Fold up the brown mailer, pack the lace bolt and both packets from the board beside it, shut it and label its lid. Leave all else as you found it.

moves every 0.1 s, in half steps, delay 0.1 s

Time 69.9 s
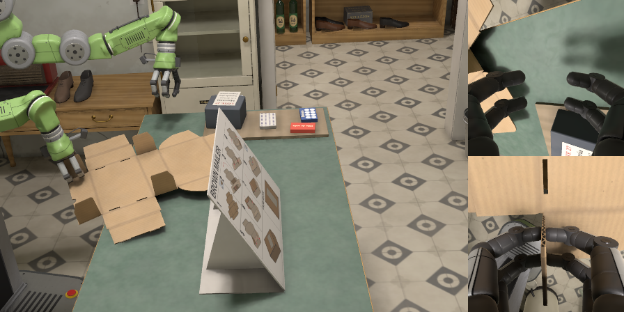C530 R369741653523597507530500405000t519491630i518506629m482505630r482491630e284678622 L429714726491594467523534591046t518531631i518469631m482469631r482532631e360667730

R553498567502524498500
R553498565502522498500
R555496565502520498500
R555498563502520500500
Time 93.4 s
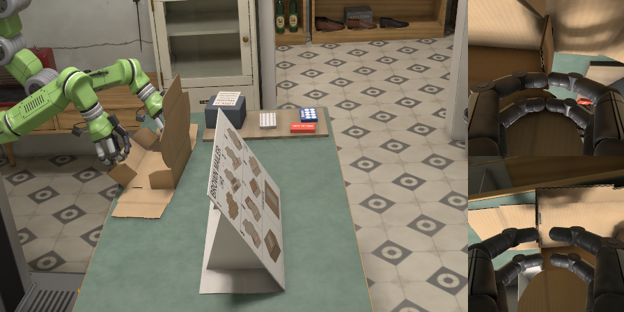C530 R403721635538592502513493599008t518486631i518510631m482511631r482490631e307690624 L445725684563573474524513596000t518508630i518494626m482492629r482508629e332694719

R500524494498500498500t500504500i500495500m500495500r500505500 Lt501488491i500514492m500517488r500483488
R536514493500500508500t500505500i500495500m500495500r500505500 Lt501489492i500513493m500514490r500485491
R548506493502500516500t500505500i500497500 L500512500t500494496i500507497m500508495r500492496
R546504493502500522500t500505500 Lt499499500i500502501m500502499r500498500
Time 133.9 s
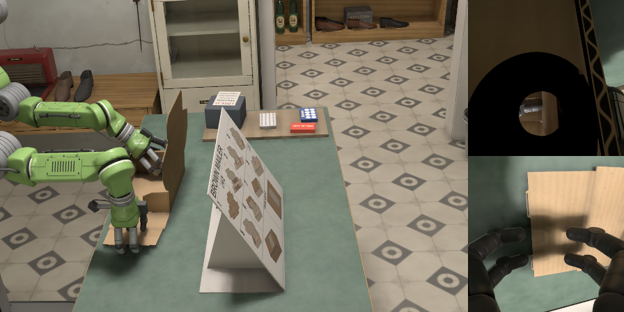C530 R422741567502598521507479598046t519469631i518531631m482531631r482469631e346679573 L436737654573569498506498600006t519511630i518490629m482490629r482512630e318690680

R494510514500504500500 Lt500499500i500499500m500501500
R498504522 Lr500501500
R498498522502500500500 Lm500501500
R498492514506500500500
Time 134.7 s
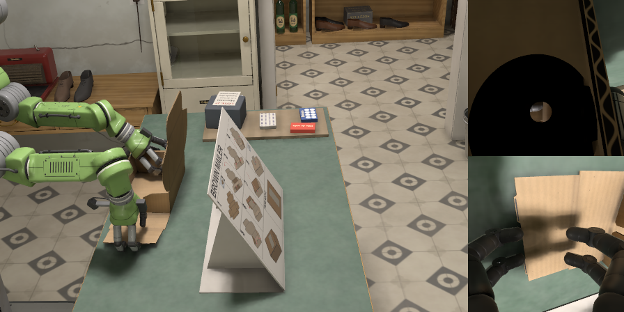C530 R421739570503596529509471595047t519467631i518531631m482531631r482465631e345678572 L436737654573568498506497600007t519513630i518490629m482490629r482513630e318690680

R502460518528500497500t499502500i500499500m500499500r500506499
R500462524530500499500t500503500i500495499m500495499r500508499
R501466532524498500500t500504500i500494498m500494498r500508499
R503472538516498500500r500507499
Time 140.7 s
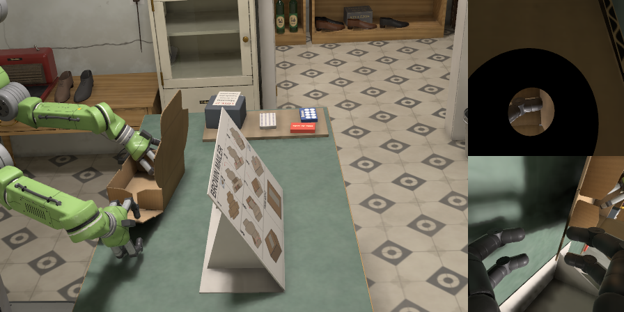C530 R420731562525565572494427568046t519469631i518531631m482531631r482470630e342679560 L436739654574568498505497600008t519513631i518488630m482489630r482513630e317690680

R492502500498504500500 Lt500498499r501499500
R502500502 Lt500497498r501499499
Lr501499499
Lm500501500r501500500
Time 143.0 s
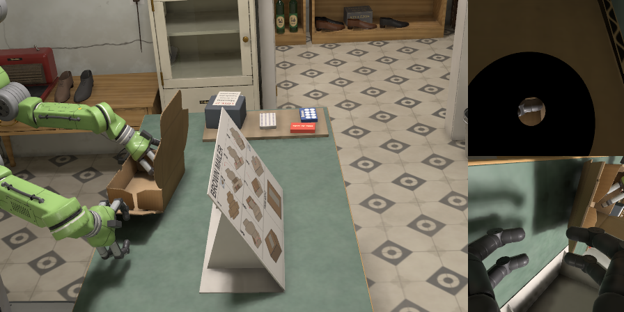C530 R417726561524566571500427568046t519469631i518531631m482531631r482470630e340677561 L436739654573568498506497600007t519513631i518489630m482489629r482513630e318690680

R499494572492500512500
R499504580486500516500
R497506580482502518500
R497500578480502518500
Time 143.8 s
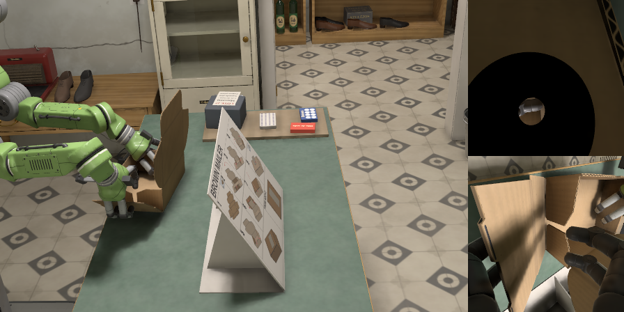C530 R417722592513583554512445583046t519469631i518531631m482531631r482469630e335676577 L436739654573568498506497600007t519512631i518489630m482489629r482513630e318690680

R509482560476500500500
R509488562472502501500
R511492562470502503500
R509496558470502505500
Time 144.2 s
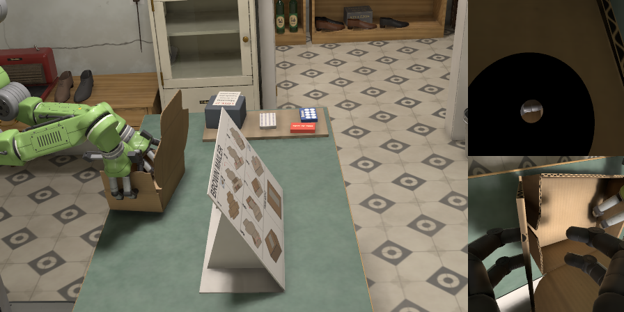C530 R419719604513593535513463592046t519469631i518531631m482531631r482469630e336675583 L436739654573568498506497600007t519512631i518489630m482489629r482513630e318690680

R509500544476502504500
R507500534484500502500
R503504530492500502500
R503506530496500500500t500508499 Lm501501500r501499500
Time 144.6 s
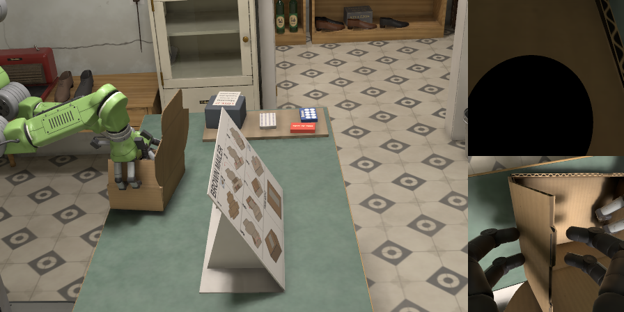C530 R420719610510597521515478596053t519461631i518531631m482531631r482463632e339672587 L436739654573568497507497600007t519513631i518490629m482490629r482514631e318690680

Rt500511499r500508499 Li500499500m501500500r501499499
R502506516t499513498r500510498 L498514502m501500500r501498499
R496502482512500498500t499515497r500512498 Li500500499
R491494450520500498500t500516497r500512497 Li500501499m500501500r500496498
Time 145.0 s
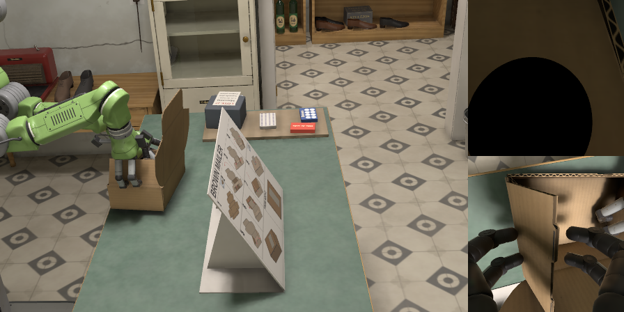C530 R420719609511597522514477596049t518466631i518531631m482531631r482467631e339673587 L436739655573568497507498600008t519514631i518489629m482490629r482514631e318690680

R489474436524500496500t500512498r500509498 Li500502499
R489454434524500496500r500501500 Lm500502499
R487450436526498496500t500501500r500496501 Li500501500r500498499
R489454436528498495500t500498500r500495501
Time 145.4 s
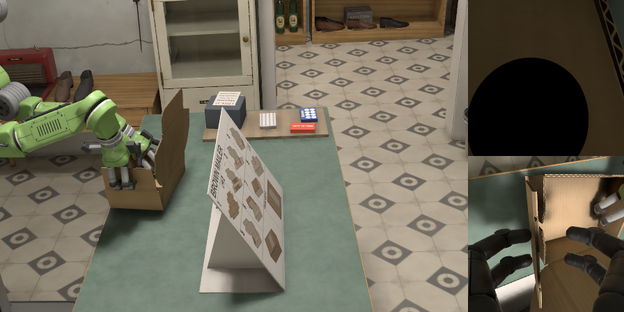C530 R418711596514591539513460591038t518477629i518531631m482531631r482473630e335671580 L436739655573568497506498600006t519512631i518490629m482490629r482513630e318690680

R499472424528496489500t501495501e501500464 Lr500499499e494504502
R506494410528496483500t500494501 Lt500498499m500501499
R508518410530496481500t500495501 Li500500501m500501500r500499500
R504538416530496483500
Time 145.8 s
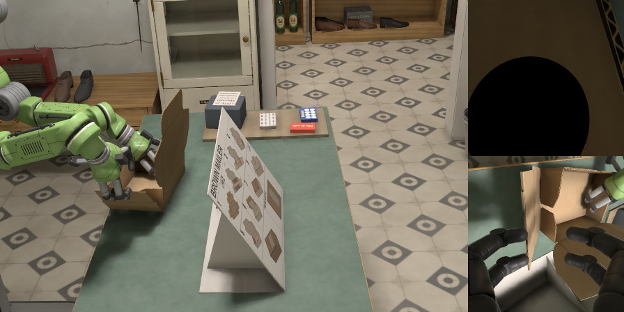C530 R419709578521579558505440580044t518471630i518531631m482531631r482470630e335672571 L436739655573568497506497600007t519513631i518490629m482490629r482513630e318690680

R501556428528496483500
R501570440524496486500t500499500
R499586464514498492500 Li500500499
R500590484506500498500
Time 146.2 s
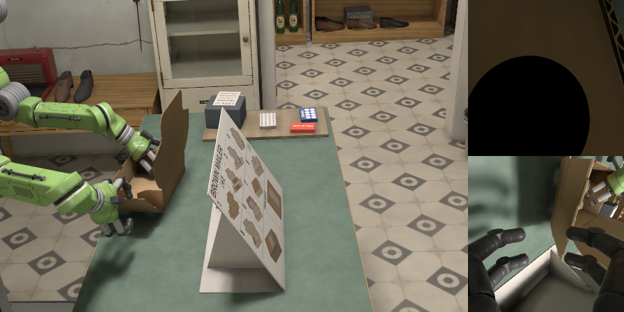C530 R419723565526564572496426568046t518469631i518531631m482531631r482470630e339677563 L436739654573568498506497600007t519513631i518490629m482490629r482513630e318690680

R498560498 Li500499500
hold
hold
Lm500502499
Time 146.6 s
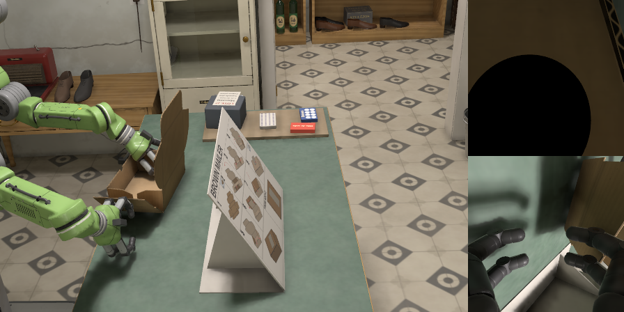C530 R419730565526564572496426567046t518469631i518531631m482531631r482470630e339680562 L436739654573568498506497600008t519513631i518489629m482490629r482513630e318690680

R500502506 Li500501500
R505506528
R509510552
R509506562
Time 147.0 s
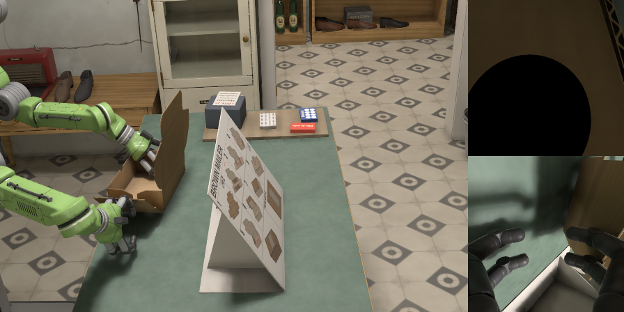C530 R420732571526564572496426567046t518469631i518531631m482531631r482469630e338681565 L436739654573568498506497600007t519513631i518490629m482490629r482513630e318690680

R509500562
R509494562502500498500
R509488560504500498500
R509484560502500498500
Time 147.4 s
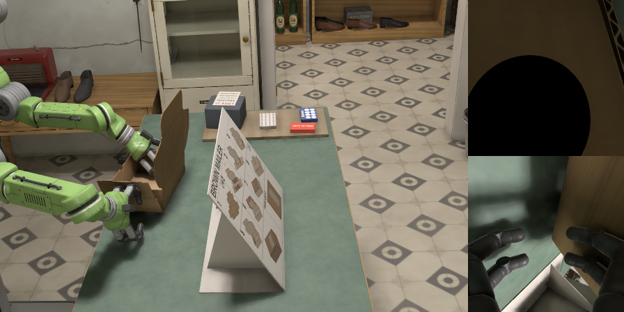C530 R422731584526563573496426567046t518469631i518531631m482531631r482469630e336682570 L436739654573568498506497600007t519513631i518490629m482490629r482513630e318690680

R509480562500500496500
R509480562498500492500 Li500499500
R507482560496502492500
R505484554488504490500i500501500
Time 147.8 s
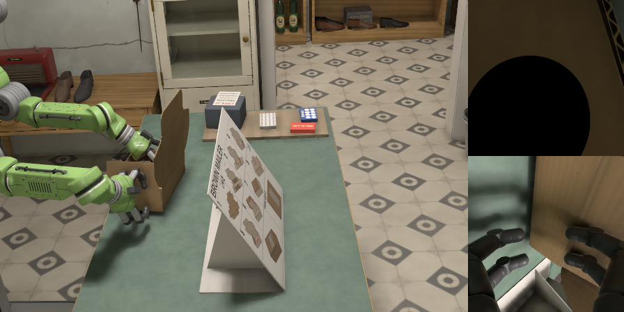C530 R424726596530564571493427568040t518469631i518525628m482530630r482469630e333683575 L436739655573568497506497600007t519513631i518490629m482490629r482513630e318690680

R505492552480506490500i500507503
R503502546472508491500i500513506 Lm500500501
R501510540468512489500i500520510m500504502 Lt500496498i500501500r500497498
R500510524466514487500i500515507 Lm500502499r500497498
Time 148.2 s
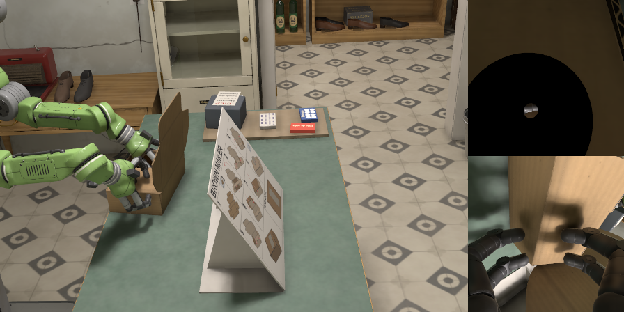C530 R425725604538573557491441581045t518469631i518530629m482531631r482469630e326685580 L436739654573568497506497600009t519514631i518489629m482490630r482513630e318690680

R500510512466514487500i500510504 Lt500495498i500502499m500503498
R500510508466514487500
R500510508470514487500i500501501
R500508506482510490500i500498501
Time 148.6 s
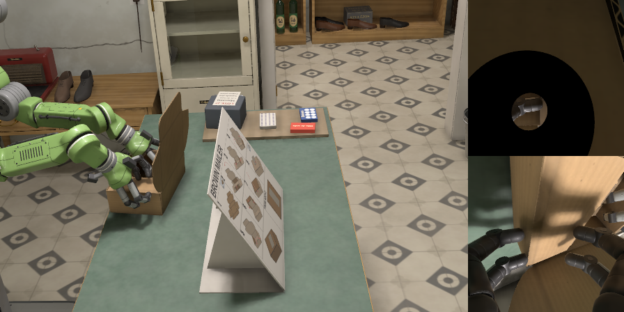C530 R426727605550579534496463593055t518468631i518539633m482531631r482468631e318686583 L436739655573568498506497600007t519514631i518491628m482489630r482513630e318690680

Ri500496500
Rt501502500i500495500
Ri500494499 Lr500499500
Ri500493498r500502500
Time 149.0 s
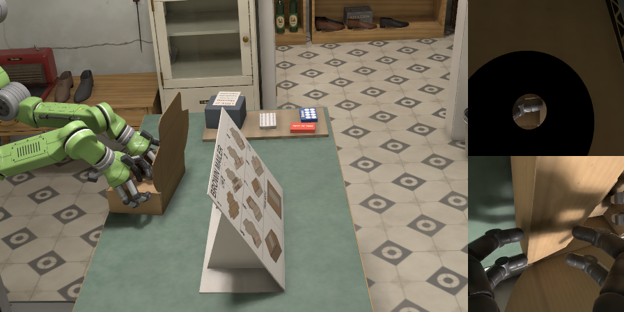C530 R426727605552579531497466594053t519468631i518537633m482531631r482468631e317687584 L436739655573568498506497600006t519514631i518491628m482489629r482513630e318690680

Rt500503500i500493498
Ri500493498 Li500499500
R500504502
Ri500495499r500502500 Lt500496498
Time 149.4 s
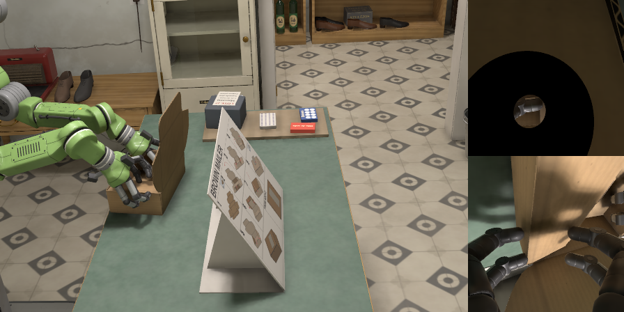C530 R426727605553579531497466594048t519468631i518532631m482531631r482468631e317687584 L436739655573568498506497600007t519514631i518490628m482489629r482513630e318690680

Rt499503499
R498506502494504498500t499504499i500496499r500503500
R496510500482514494500
R494516498474520490500
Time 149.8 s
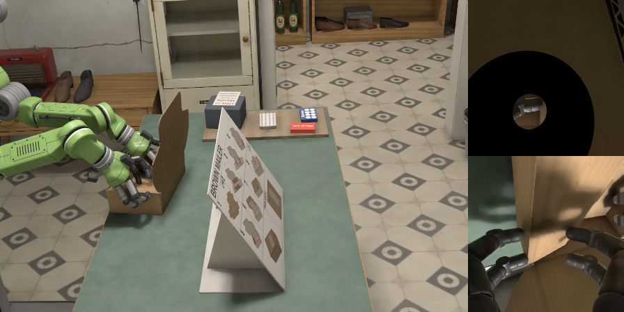C530 R426728605555580524500471596044t518469631i518530630m482531631r482470631e315687584 L436739655573568498506497600007t519514631i518490628m482489629r482513630e318690680

R496520496472520487500
R498524496472518483500i500499500
R500528494472520483500r500499500
R500528492474520482500t500498501i500500501r500498500
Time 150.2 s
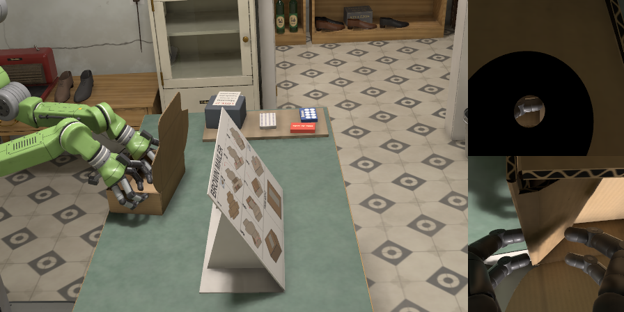C530 R426732603566575499513490599041t518472630i518529630m482531631r482471631e310689584 L436739655573568498506497600007t519514631i518490628m482489629r482513630e318690680

R502526490478516480500i500500501
R502522490486510484500i500500501
R502516492492504492500i500500501
R502508492
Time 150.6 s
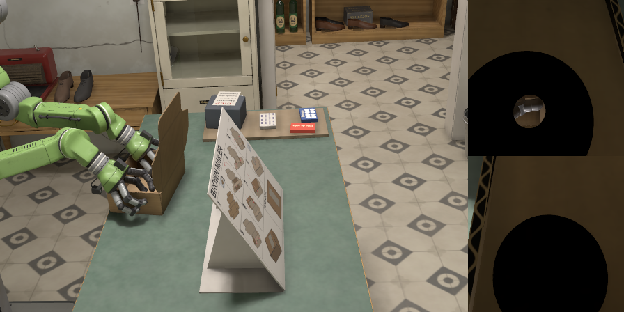C530 R426735602573567486520500598045t518470631i518530631m482531631r482469631e309692584 L436739655573568498506497600007t519514631i518490628m482489629r482513630e318690680

R500502490
R500498492i500499500
R500496494498502500500i500499499
R500496494498504500500i500498499
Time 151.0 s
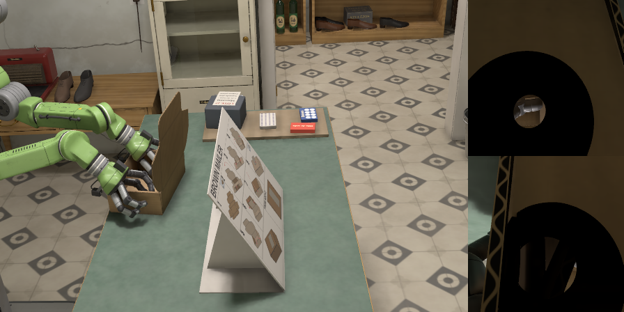C530 R426735600573567485520500598047t518470631i518533632m482531631r482469631e309691584 L436739655573568498506497600007t519514631i518490628m482489629r482513630e318690680

R500498496498502500500
Ri500496499
R500500498
Ri500496498
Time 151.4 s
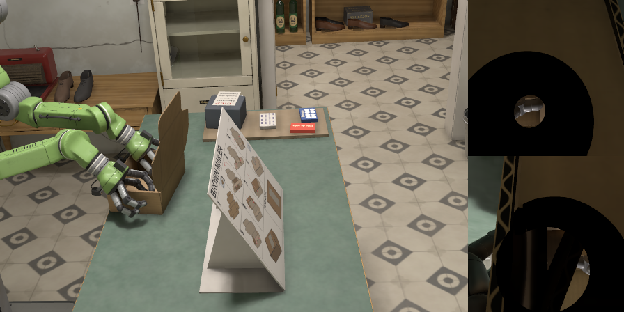C530 R426735600572567484521501598047t518470631i518533631m482531631r482469631e309691584 L436739655573568498506497600007t519514631i518490628m482489629r482513630e318690680

Ri500495498
hold
hold
hold
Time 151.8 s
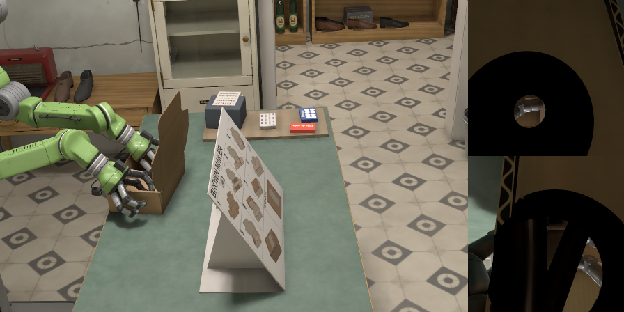C530 R426735600572567483521501598046t518470631i518532631m482531631r482469631e309691584 L436739655573568498506497600007t519514631i518490628m482489629r482513630e318690680

Ri500495499
hold
Rt500497501i500498500m500502501r500498501
R500498500i500499501
R500496500r500498501
